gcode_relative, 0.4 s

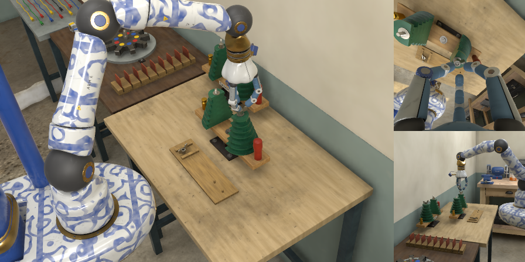R 517 169 215, 0 0 -100, 32 -95 0, 20, tips 0 -19 146, 16 9 147, -15 9 146. Base. Camera 257 -822 1040, 10 74 -67, 97 -21 -10

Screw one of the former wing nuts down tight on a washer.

G91 G1 X-1.3 Y2.1 Z0.2 A-0.2 B-0.1 C47.7 S21.2
